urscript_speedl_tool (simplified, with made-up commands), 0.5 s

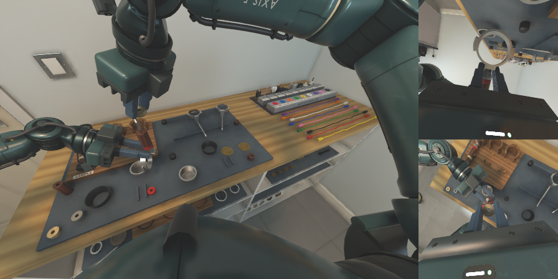R -148 155 253, -45 87 22, 41 -2 91, 25. L -183 307 267, 89 43 13, -14 -1 99, 20. Base. Camera 458, 0 70 72, 100 0 0

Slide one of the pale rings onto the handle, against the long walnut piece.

right: speedl(in_tool([0.037, -0.003, 0.040, -0.01, 0.01, -0.01]), a=5)
right: rq_move(254)
left: speedl(in_tool([0.000, 0.000, 0.000, 0.00, 0.00, 0.00]), a=5)
left: rq_move(255)
set_base([0.000, 0.000, 0.000])
